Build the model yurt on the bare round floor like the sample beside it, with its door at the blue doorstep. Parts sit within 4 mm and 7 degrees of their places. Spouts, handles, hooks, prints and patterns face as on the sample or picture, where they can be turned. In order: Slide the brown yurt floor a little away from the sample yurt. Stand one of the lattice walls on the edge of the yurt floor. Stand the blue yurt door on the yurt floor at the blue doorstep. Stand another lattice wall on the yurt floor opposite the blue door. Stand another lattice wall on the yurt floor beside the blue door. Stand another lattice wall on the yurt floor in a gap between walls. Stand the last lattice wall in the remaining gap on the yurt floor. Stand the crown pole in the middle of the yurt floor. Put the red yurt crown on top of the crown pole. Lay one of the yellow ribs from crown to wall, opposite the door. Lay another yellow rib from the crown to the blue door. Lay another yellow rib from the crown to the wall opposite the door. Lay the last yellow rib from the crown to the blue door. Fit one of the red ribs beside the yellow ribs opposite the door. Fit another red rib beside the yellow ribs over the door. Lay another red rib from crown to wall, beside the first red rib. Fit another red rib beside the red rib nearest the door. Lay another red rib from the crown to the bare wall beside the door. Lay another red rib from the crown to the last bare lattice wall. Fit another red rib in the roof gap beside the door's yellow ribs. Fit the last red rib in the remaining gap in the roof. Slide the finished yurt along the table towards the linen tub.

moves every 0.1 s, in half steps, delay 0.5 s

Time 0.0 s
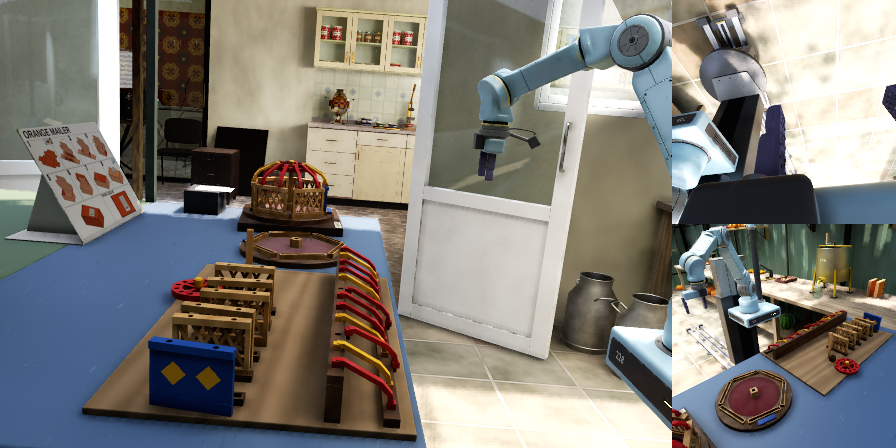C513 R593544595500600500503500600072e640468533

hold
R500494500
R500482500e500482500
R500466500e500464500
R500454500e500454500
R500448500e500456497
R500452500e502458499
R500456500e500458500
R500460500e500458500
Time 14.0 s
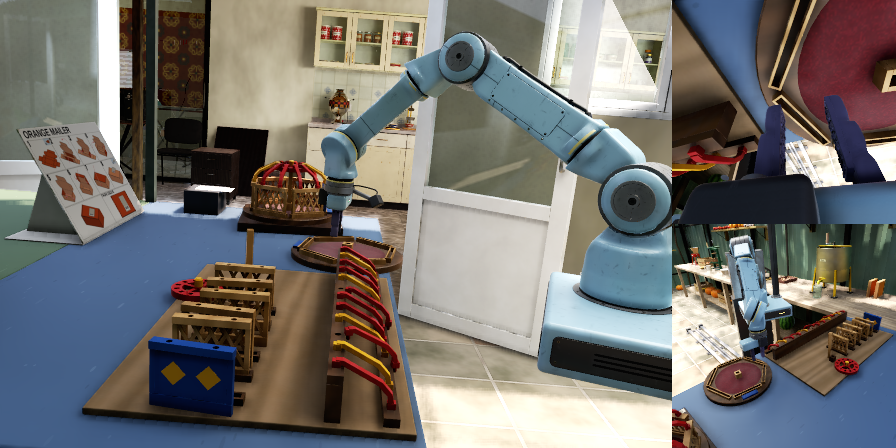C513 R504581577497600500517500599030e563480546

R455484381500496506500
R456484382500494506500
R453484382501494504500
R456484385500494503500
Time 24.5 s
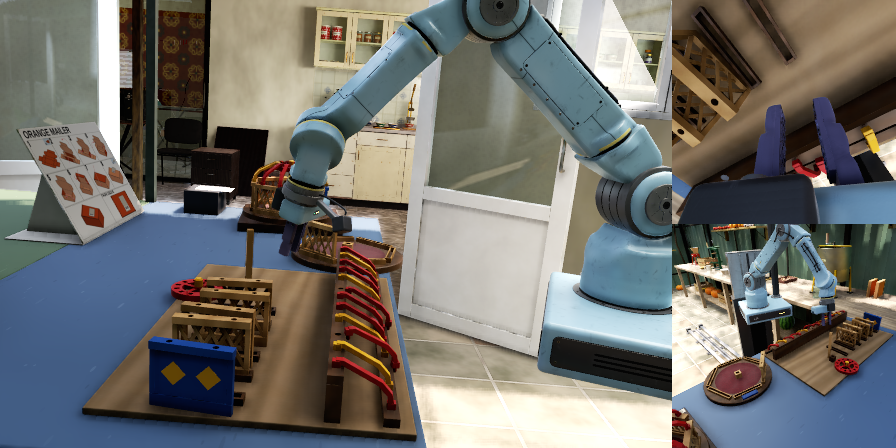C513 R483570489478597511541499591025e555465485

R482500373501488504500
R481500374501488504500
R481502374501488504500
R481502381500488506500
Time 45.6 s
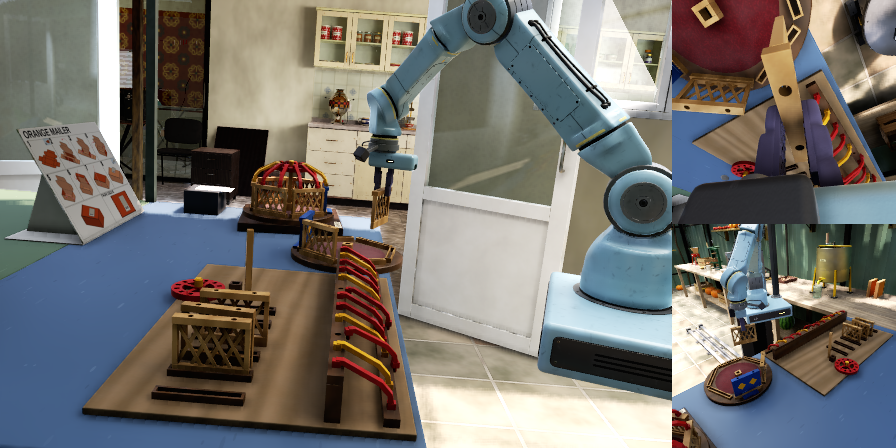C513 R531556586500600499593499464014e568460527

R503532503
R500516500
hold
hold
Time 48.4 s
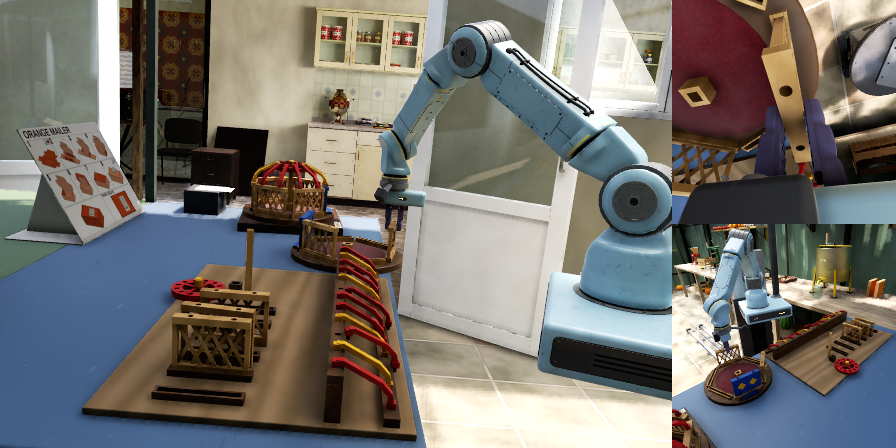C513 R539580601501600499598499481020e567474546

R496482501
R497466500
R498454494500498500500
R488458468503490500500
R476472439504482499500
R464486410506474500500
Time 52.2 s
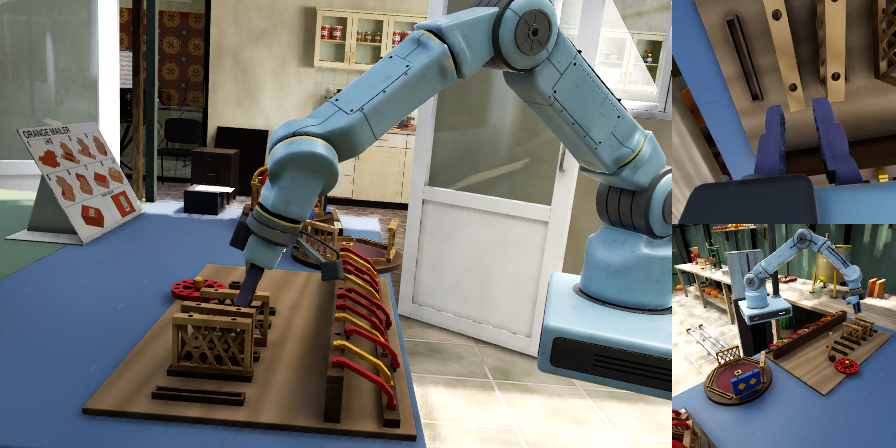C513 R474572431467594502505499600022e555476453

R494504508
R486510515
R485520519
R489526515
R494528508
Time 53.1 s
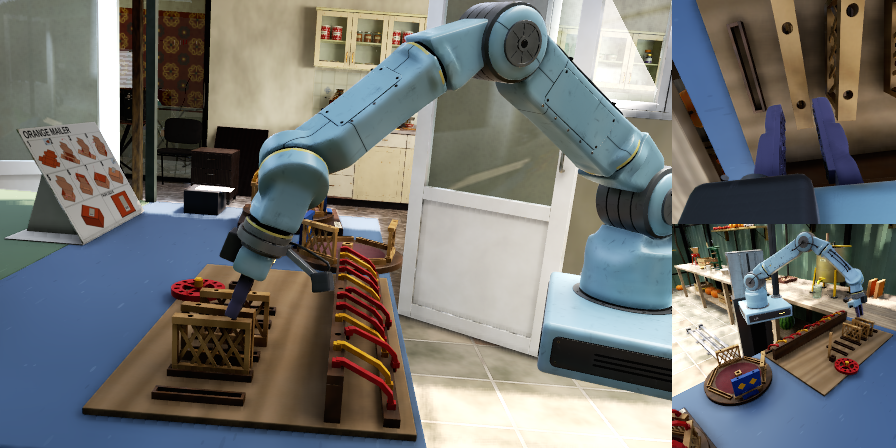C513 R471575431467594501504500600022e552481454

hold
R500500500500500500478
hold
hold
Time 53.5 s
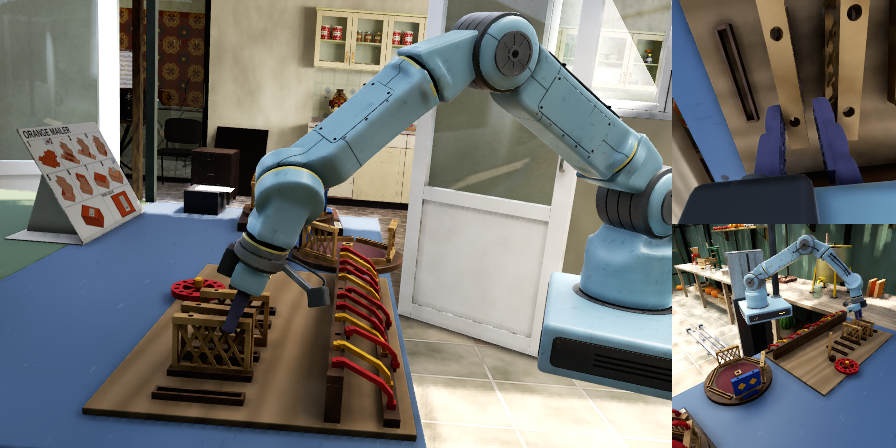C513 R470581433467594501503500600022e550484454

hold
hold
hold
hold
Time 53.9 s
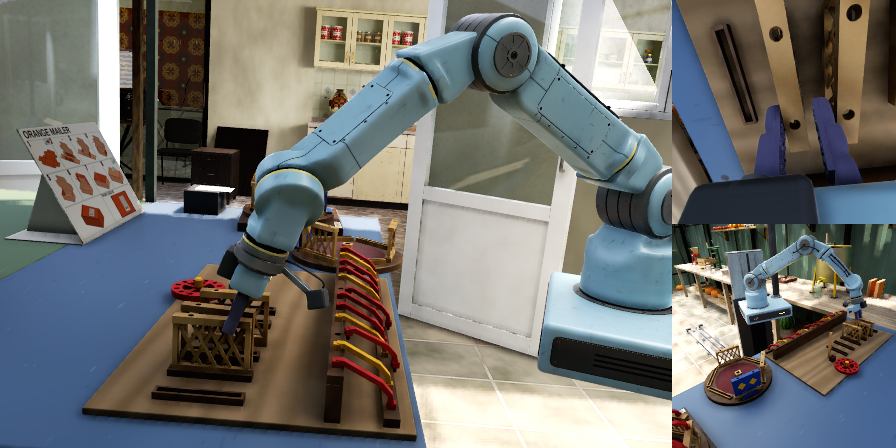C513 R470581433467594501504500600019e549484454

hold
R500482500
R502462499
R502436499
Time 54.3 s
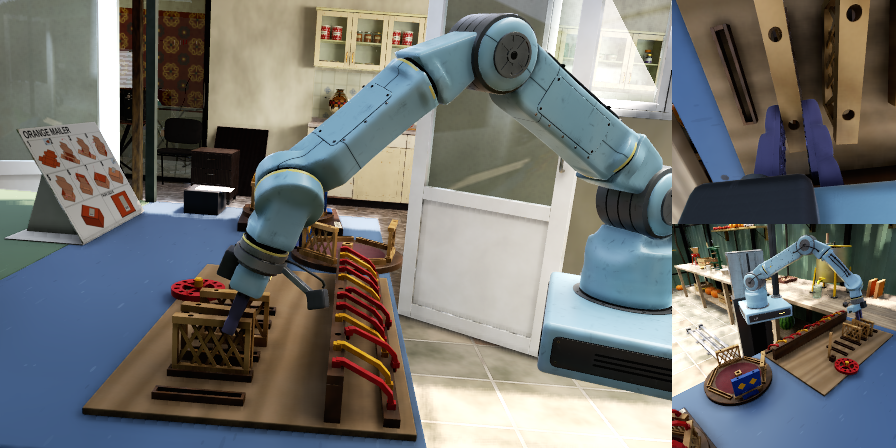C513 R470581433466594501503500600014e549484454

R501418502
R502398509
R506386522500498500500
R509394547
R515414575500496500500
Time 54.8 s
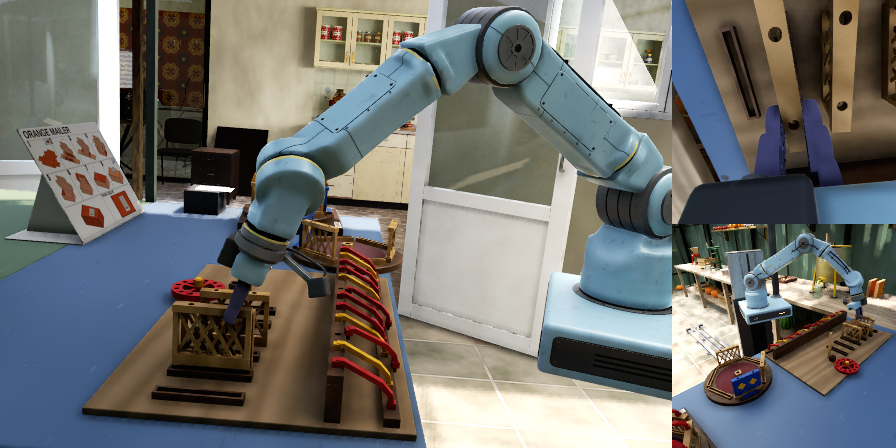C513 R470576433467594501504500600014e551482454

R520444599500494500500
R523472612500494500500
R526488621500494500500
R525494624502494499500
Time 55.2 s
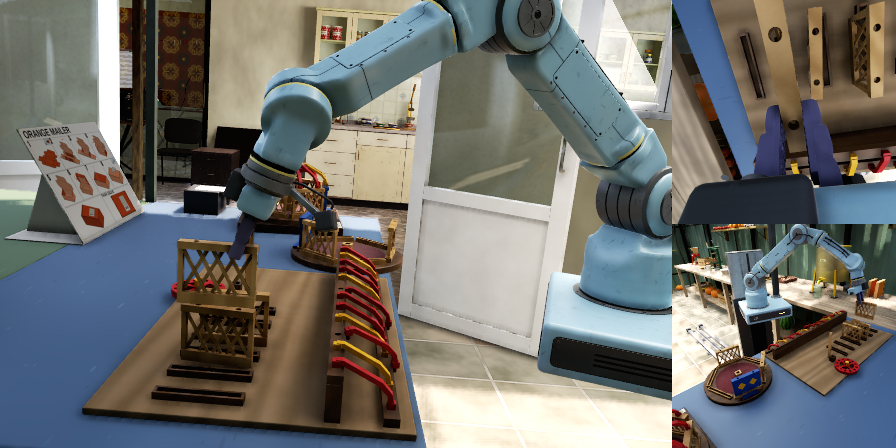C513 R471553436466594501503500600014e557471459

R527498622502494499500
R526500621500494500500
R526498621500494500500
R526498621500494500500
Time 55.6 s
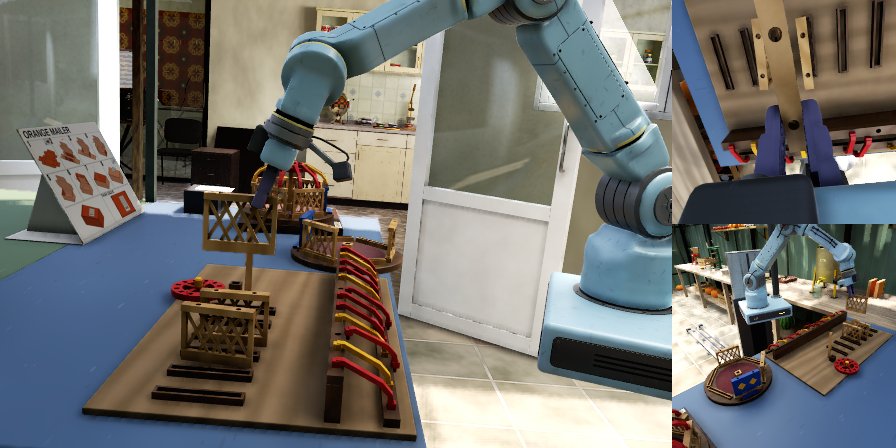C513 R475542458466594500499500600014e564459473

R526498621500494500500
R525498624500494500500
R527498622500494500500
R526498621500494500500
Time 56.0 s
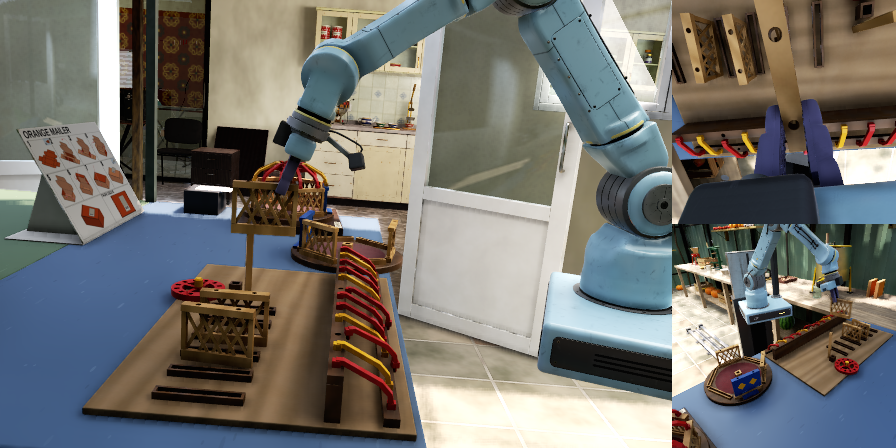C513 R481542485466594498494500600014e568453489

R526498621500494500500
R524498622500494500500
R524498619500494500500
R527498622500494500500
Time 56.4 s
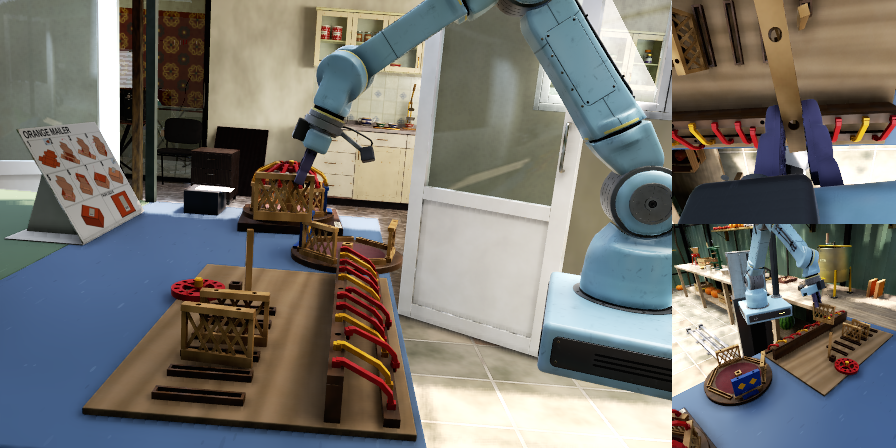C513 R487541515466594496489500599014e574450508

R524498619500494500500
R525496624500494500500
R527498622500494500500
R527498622501494502500
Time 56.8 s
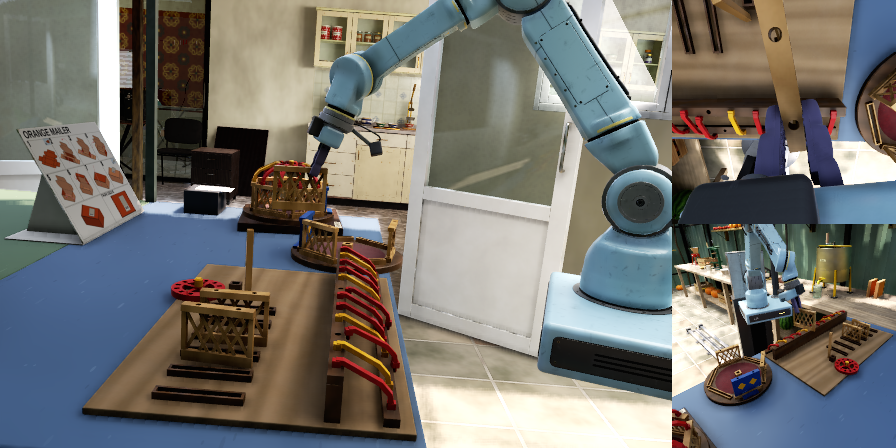C513 R492541538467594495485500599014e577451520

R524498619501494502500
R524496622500494500500
R526498621500494500500
R526498621500494500500
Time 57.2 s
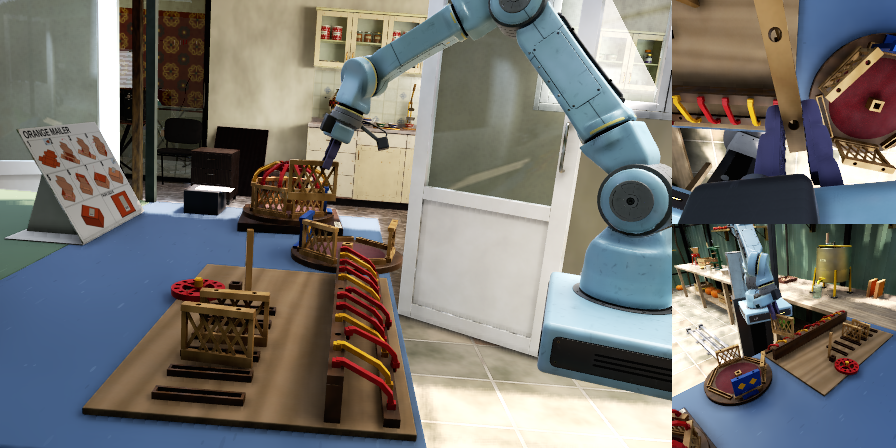C513 R498540564467594493480500598014e581455534

R526500621500494500500
R524506617500494500500
R522522608500494500500
R520540596501496502500
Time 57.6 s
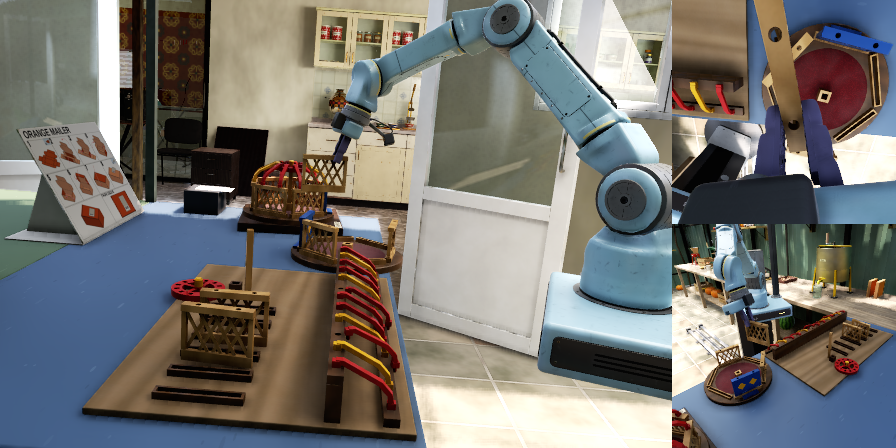C513 R503540591467594491475500597014e583463548

R515566575501498502500
R510592555502498499500
R503600531
R499592511
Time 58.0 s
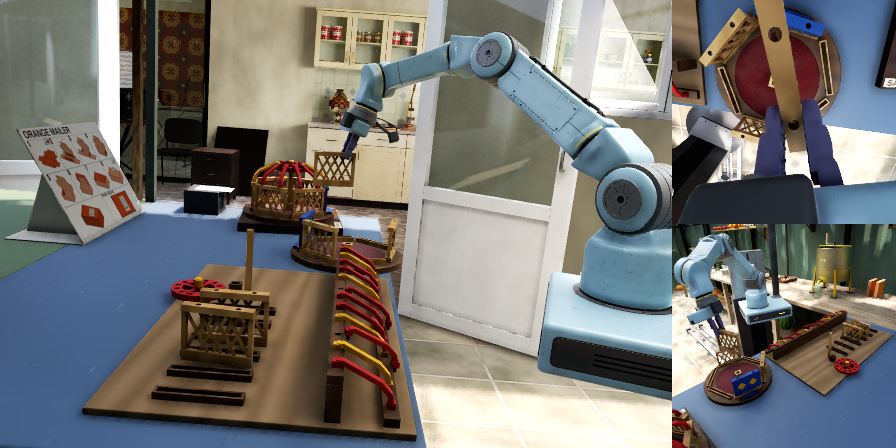C513 R509541617468594489471501596014e582478563

R500574503501500502500
R500560500
R500538500
R500520500
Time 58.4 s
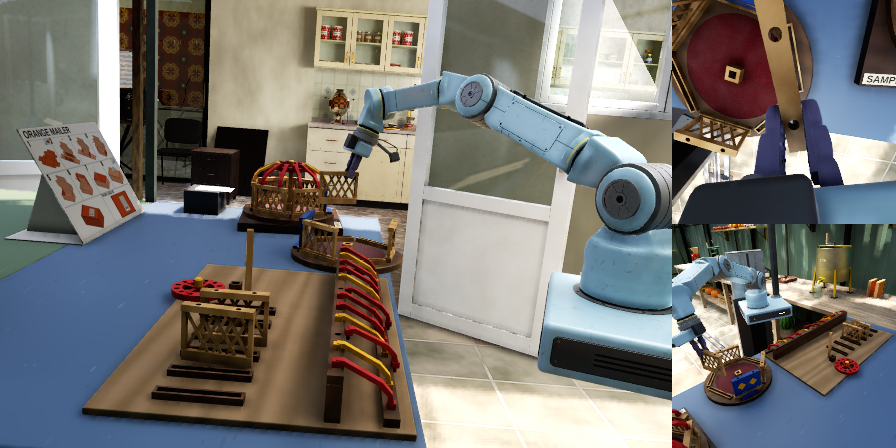C513 R512557632468594489468500595014e579498573

hold
hold
hold
hold
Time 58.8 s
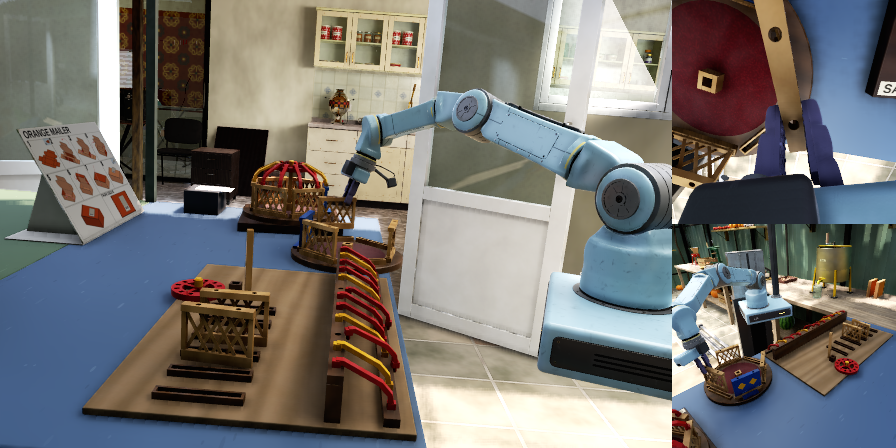C513 R512572632468594489468500595014e579506576

R500500500
R499504498
R497508497
R497510497
R499510496501500502500
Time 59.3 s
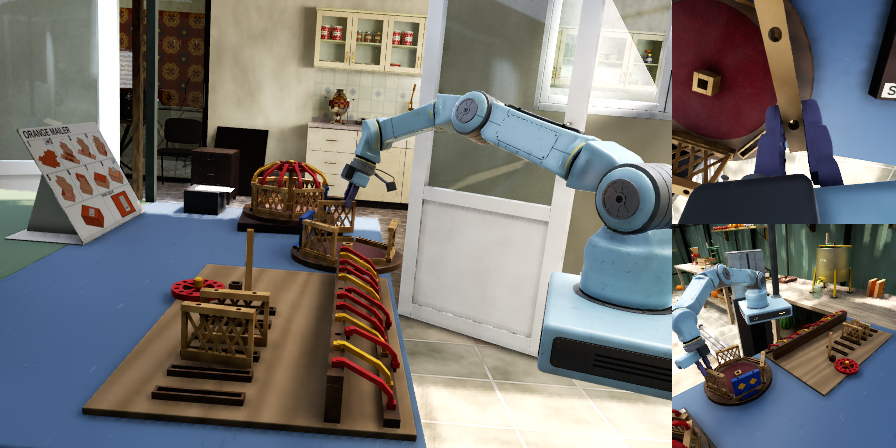C513 R512574632468594489468500595014e579507576

R500510497
R500510500
R498512501
R498512501
R500510500
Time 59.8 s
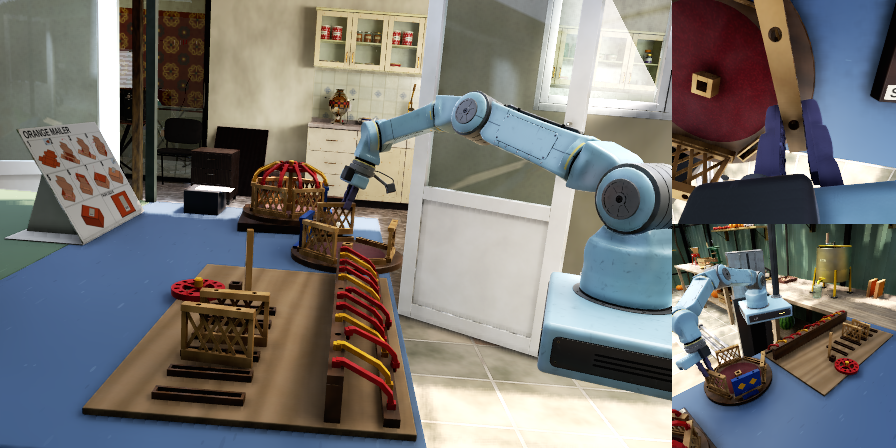C513 R512575632468594489468500595014e579508576

R500510500
R500510500
hold
hold
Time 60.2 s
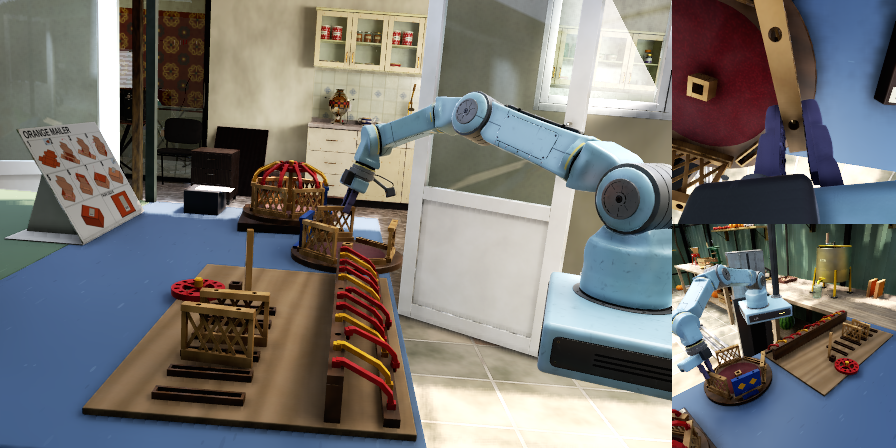C513 R511578632467594490468499595014e579508576

R500502500500500500510
R500502500500500500508
hold
hold
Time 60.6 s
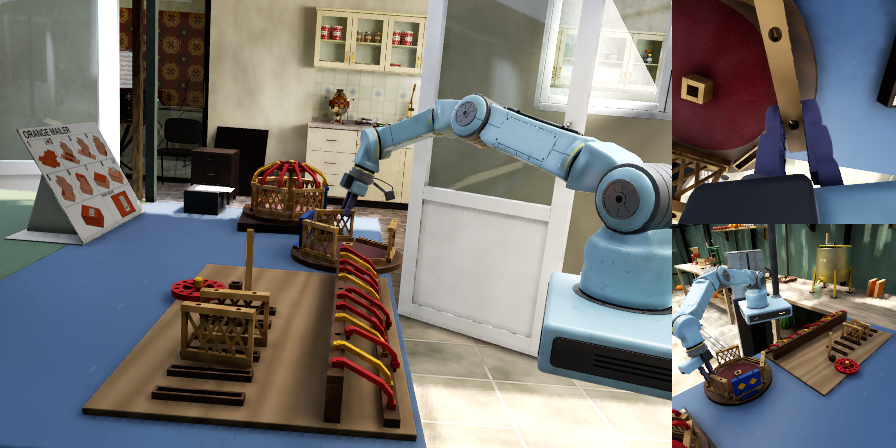C513 R511580632467594490468499595014e579509576

hold
hold
R500492497
R502482496
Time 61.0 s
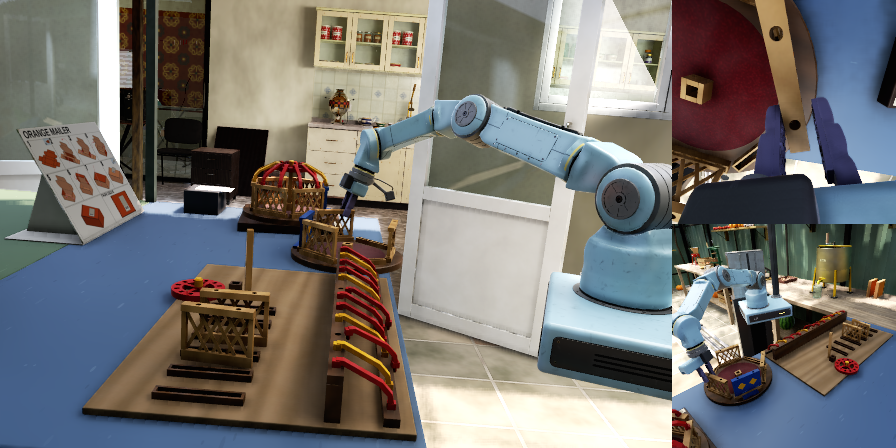C513 R511580632467594490468499595022e579509576

R502466496
R499454493
R492458467500502497500
R485472437
R478484408500504494500
R473492393502506493500
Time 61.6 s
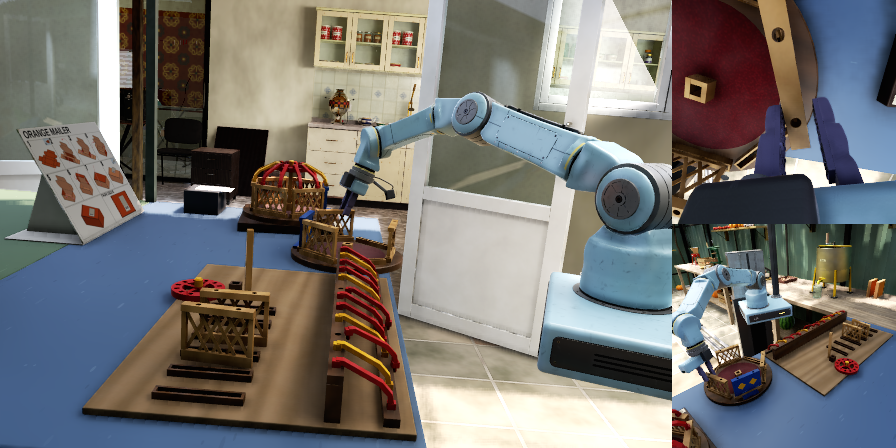C513 R512578631467594490468499595022e579507576

R471498385502506493500
R473500383502506493500
R471500382502506493500
R470498383502506493500
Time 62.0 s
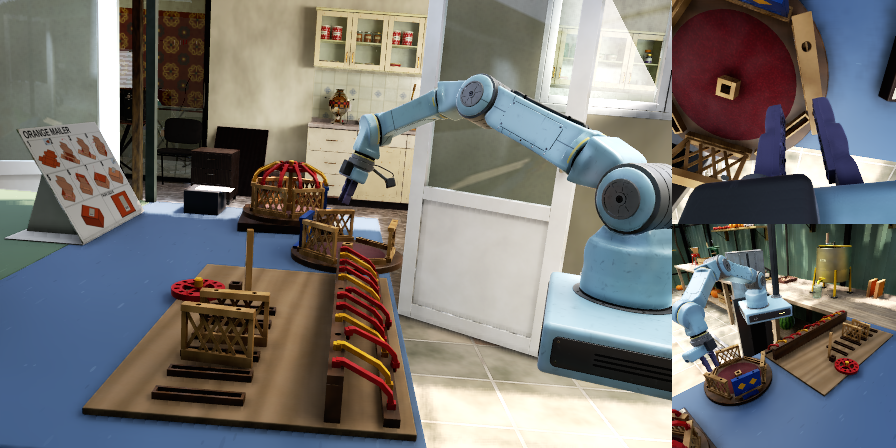C513 R510570624468594491469499595022e580496572

R471500382501508492500
R471500385501508492500
R471500382500506494500
R473500383500506494500
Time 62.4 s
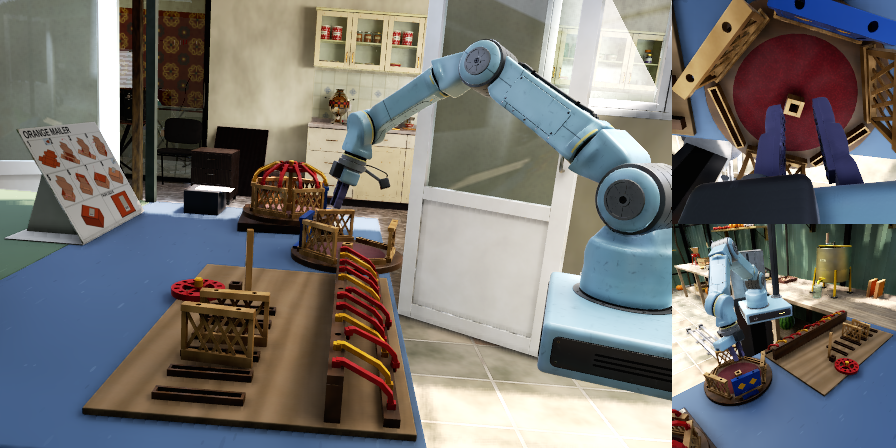C513 R504569599473596493474499596022e576481560

R473498383502506493500
R471500385501506492503
R470500383499506493500
R471500382500506494500
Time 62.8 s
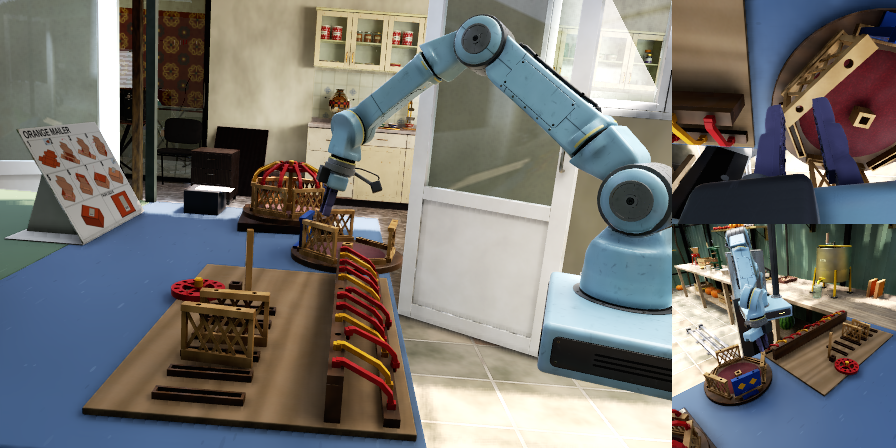C513 R498569574478597496479499598022e569472545

R471498382502506493500
R471498385501506492500
R471500382501506492500
R471500382500506494500
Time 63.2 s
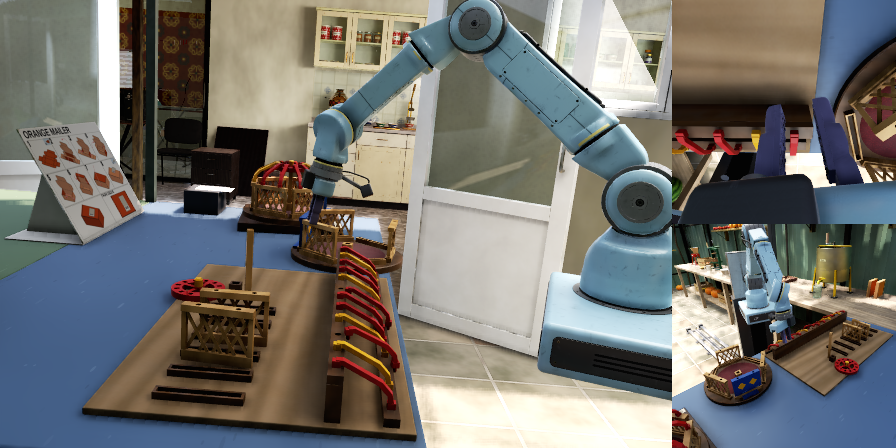C513 R492569548482598498484499599024e562467528

R473500383500506494500
R471500385499506493500
R471498382499506493500
R473500380499506493500
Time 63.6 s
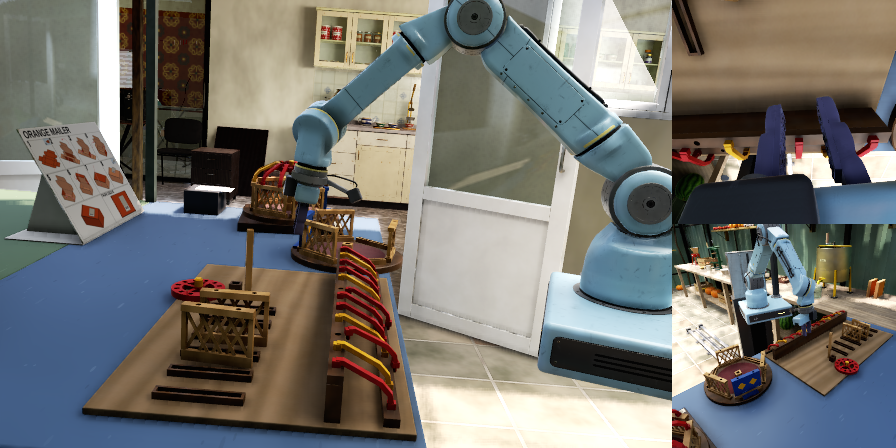C513 R486568523487599499488500599025e556467511

R473500386500506494500
R474502390500506494500
R476502402500506494500
R480506419500506494500
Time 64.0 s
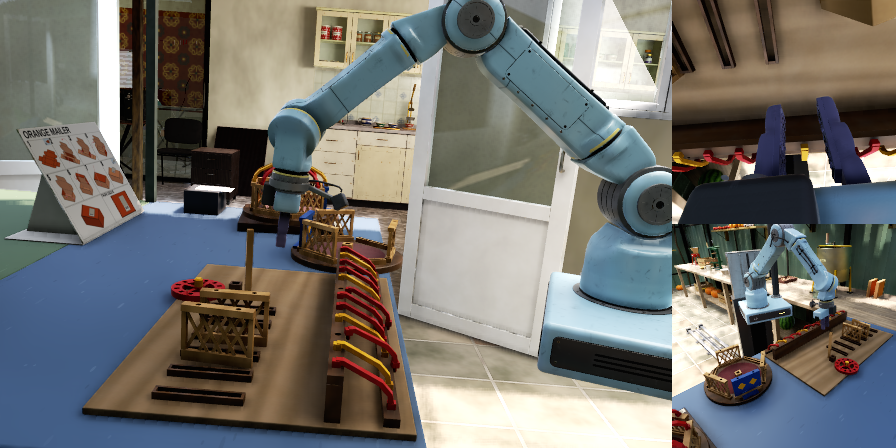C513 R479568497492600500493500600025e551470495

R486512438499504496500
R490516455
R494514478
R498510494
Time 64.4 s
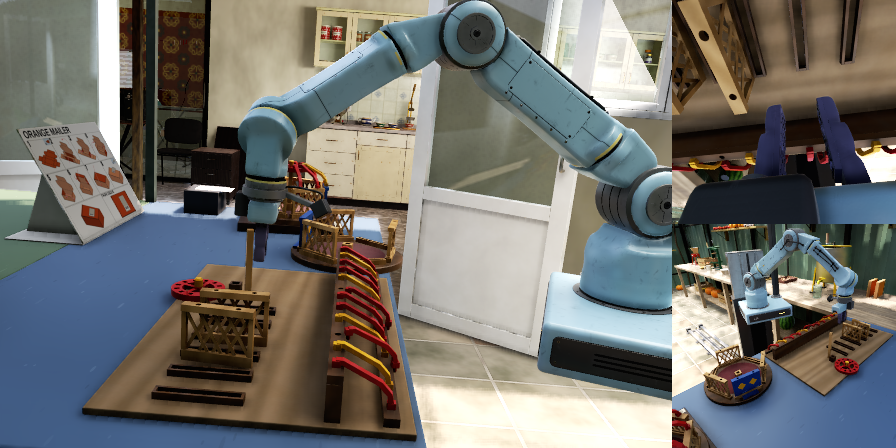C513 R473568472497600500498499600025e546477480

R500506500
hold
hold
hold
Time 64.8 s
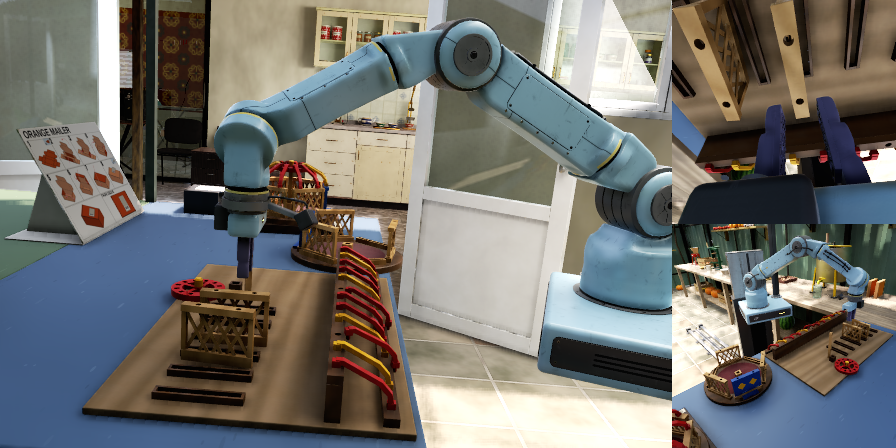C513 R470571458501600500501500600025e543485472

R492506507499502498500
R486516512500502497500
R486526515
R491530511
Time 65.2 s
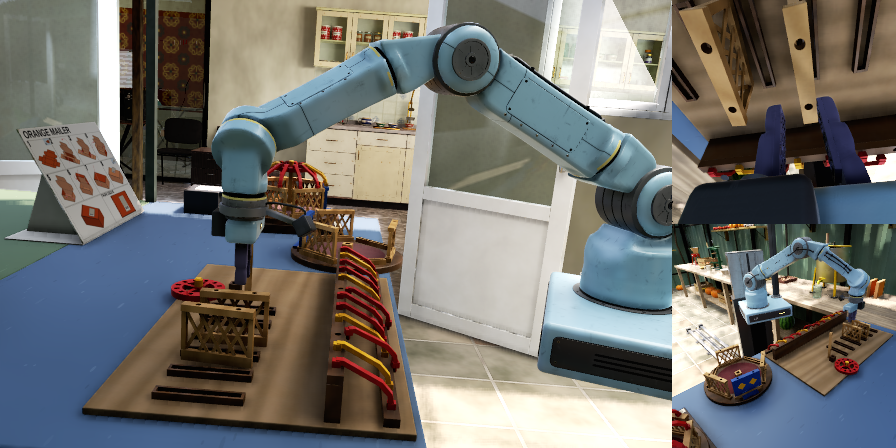C513 R470572457500600500501500600025e542486471

R495530507
R498526504
R500518503
R500510503
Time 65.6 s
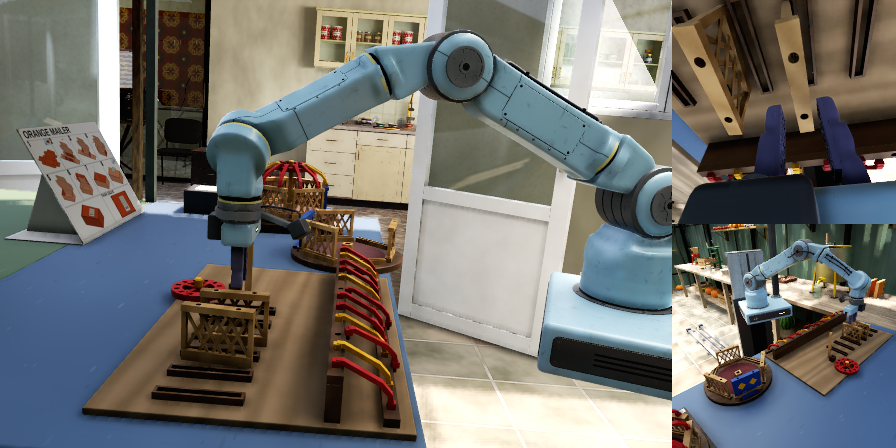C513 R468575459502600500502500600025e541488472

R500504500
hold
R500500500500502500475
hold
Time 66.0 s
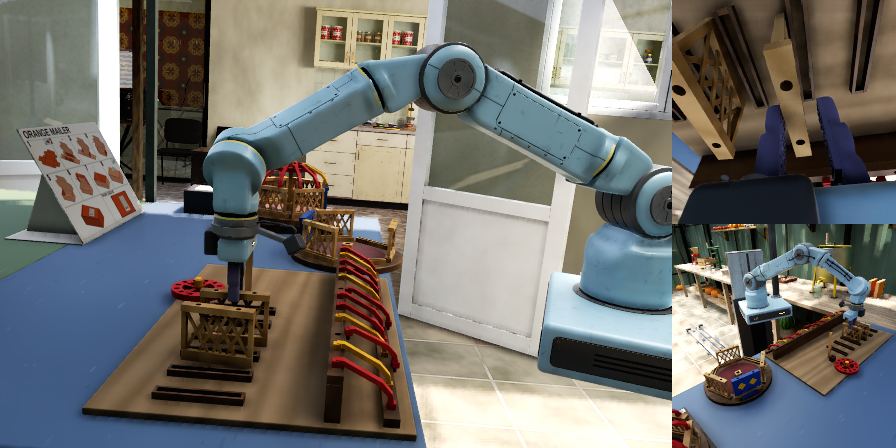C513 R467581460502600500502500600025e539493473

R500500500500500500500
hold
hold
hold
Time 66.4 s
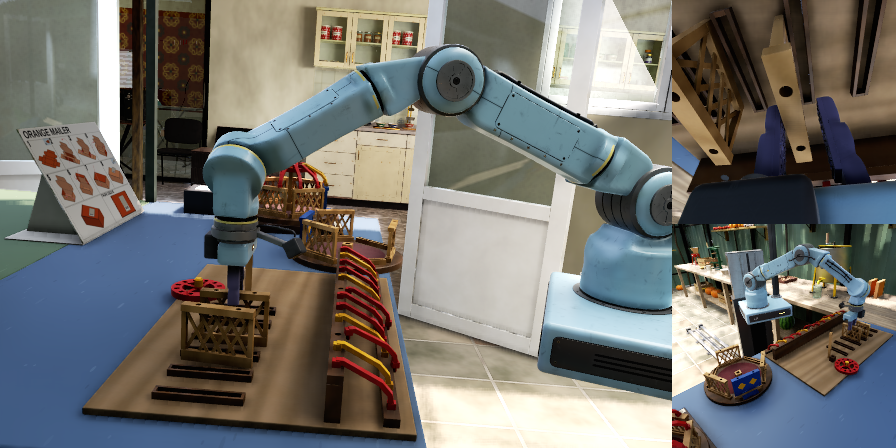C513 R467581460502600500502500600025e538493473

hold
hold
R500482500
R503462503
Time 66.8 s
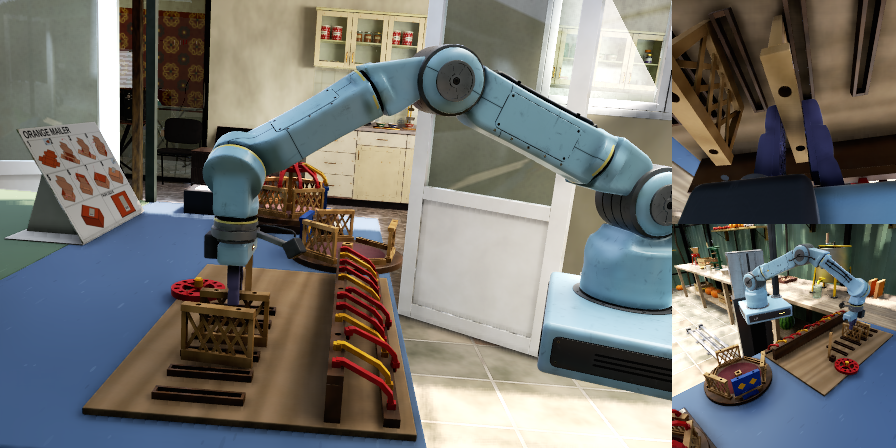C513 R467581460502600500502500600014e538493473

R509444519500498500500
R518436540500496500500
R533440572500494500500
R547454597500492500500
R550470610500492500500
